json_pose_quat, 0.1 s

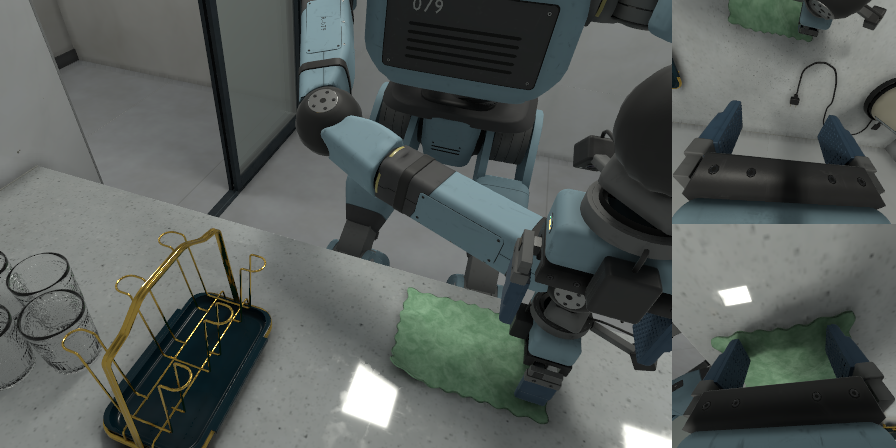R 570 224 20, 0 0 -100, 100 1 0, 94. L 713 186 282, 0 0 -100, 0 100 0, 94. Camera 996 75 582, -70 -25 -67, -35 94 3
{"right": {"position": [0.570, 0.224, 0.020], "rotation": [0.001, -0.704, -0.710, -0.001], "gripper": 0.094}, "left": {"position": [0.713, 0.186, 0.282], "rotation": [0.000, 0.000, 1.000, 0.000], "gripper": 0.094}}

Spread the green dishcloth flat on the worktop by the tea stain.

{"right": {"position": [0.572, 0.203, 0.044], "rotation": [0.002, -0.704, -0.710, -0.003]}, "left": {"position": [0.713, 0.186, 0.281]}}
